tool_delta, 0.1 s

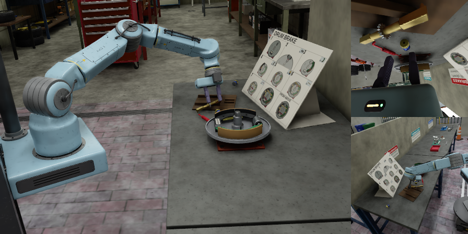R 134 522 1340, 13 86 -49, 97 0 25, 36. Base. Camera 580, -3 40 91, 100 7 0

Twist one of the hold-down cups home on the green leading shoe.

R502502511500500500500
